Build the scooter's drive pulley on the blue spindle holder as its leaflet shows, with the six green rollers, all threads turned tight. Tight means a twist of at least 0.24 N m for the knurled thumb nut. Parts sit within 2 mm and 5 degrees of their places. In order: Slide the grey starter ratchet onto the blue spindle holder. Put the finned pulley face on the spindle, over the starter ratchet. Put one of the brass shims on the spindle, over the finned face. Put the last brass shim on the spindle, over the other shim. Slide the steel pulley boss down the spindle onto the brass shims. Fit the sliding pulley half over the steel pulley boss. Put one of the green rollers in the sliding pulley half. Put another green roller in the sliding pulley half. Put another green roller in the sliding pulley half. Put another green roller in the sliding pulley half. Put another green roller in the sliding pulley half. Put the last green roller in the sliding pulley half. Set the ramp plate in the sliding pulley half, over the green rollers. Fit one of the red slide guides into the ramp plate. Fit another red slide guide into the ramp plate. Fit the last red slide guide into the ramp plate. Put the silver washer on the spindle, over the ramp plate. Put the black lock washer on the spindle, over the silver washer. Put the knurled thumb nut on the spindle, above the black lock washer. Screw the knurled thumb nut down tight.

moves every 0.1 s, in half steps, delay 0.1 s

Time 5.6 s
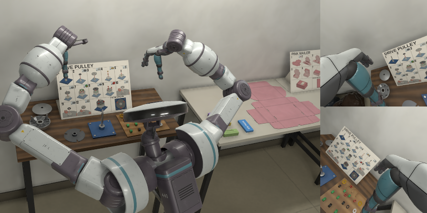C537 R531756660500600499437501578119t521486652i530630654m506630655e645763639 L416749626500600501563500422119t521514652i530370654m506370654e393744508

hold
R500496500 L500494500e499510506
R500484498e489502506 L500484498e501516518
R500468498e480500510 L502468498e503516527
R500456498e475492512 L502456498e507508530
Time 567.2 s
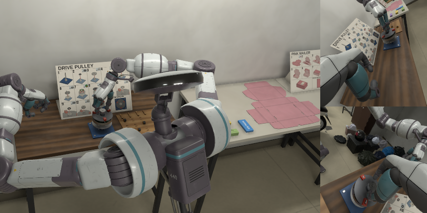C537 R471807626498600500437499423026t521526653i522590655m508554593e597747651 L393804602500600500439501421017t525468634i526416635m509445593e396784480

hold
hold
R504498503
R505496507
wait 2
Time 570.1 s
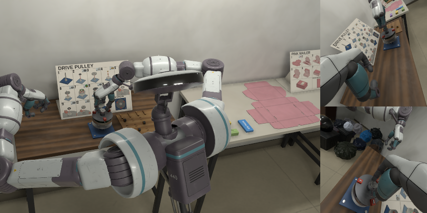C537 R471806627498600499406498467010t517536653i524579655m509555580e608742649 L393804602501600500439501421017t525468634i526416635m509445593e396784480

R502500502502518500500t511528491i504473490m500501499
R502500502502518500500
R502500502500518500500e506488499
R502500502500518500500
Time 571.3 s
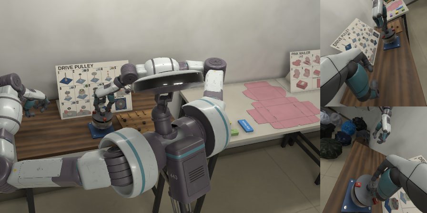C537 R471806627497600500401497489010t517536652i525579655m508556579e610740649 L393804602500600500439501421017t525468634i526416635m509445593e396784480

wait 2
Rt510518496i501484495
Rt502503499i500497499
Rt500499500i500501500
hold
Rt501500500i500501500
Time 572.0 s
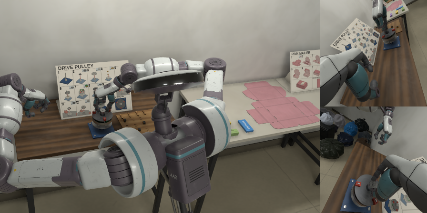C537 R471806627497600500401497489013t516535652i525580655m508556579e610740649 L393804602500600500439501421017t525468634i526416635m509445593e396784480

Rt501500500
Rt501497500i499504500
Rt503492500i498508500m500499506
Rt504492500i497508499m500498509
Rt503496501i498504500m500498509
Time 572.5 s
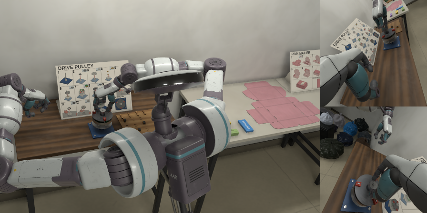C537 R471806627497600500401497489018t518531653i524585655m509556580e610740649 L393804602500600500439501421017t525468634i526416635m509445593e396784480

Rm500500507
Rm500501505
R500494500t501501500m500500503
R500480500m500500502
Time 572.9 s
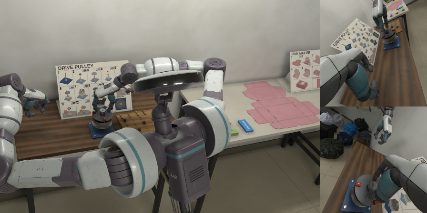C537 R471806627497600500401497489024t520527654i523589655m509554591e610740649 L393804602500600500439501421017t525468634i526416635m509445593e396784480

R506468503
R517464509500502500500
R537470519500504500500
R567482535500506498500m500500501e572490485
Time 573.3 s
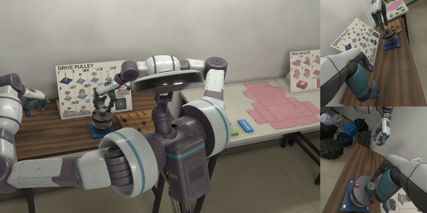C537 R472801628497600500401497490023t521528653i523589655m509554592e612739649 L393804602501600500439501421017t525468634i526416635m509445593e396784480

R595496548500508498500e596494475
R611504559500510498500e614500466
R619506563498512500500e620504457
R619504563498512498500
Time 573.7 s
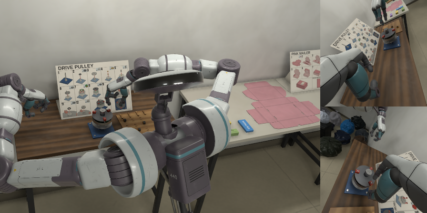C537 R489799636498600501400498495023t521528653i523589655m509554593e630738644 L393804602501600500439501421017t525468634i526416635m509445593e396784480

R619504563500512498500
R619506561500512498500
R619506563498512498500
R619506563499510496500
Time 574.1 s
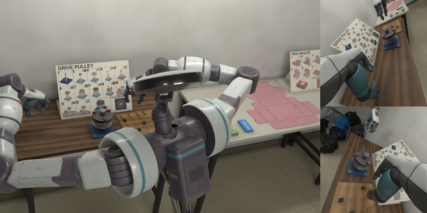C537 R517800650498600500400498504023t521528653i523589655m509554593e657740629 L393804602501600500439501421017t525468634i526416635m509445593e396784480

R615506560501510496500
R606506556500510498500
R587508547500510498500
R561512534
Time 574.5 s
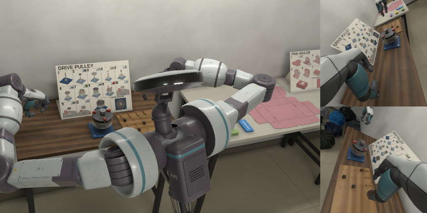C537 R537801660499600500401499511023t521528653i523589655m509554593e669740620 L393804602501600500439501421017t525468634i526416635m509445593e396784480

R533514518498504498500
R513510508
hold
hold
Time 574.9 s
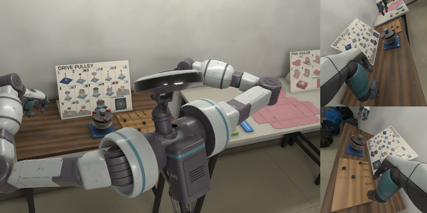C537 R546804664500600500401500514023t521528653i523589655m509554593e674740615 L393804602500600500439501421017t525468634i526416635m509445593e396784480

hold
hold
hold
hold
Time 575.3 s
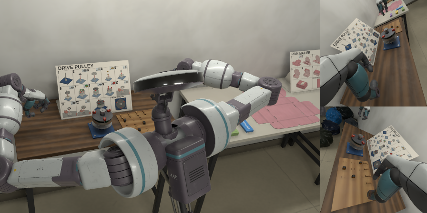C537 R546804664500600500401500514023t521528653i523589655m509554593e674740615 L393804602500600500439501421017t525468634i526416635m509445593e396784480

hold
hold
hold
hold
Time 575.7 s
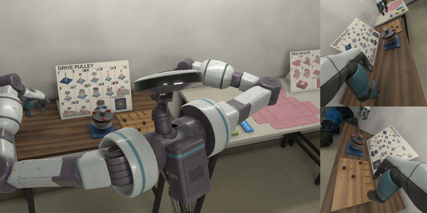C537 R546804664500600500401500514023t521528653i523589655m509554593e674740615 L393804602500600500439501421017t525468634i526416635m509445593e396784480

done
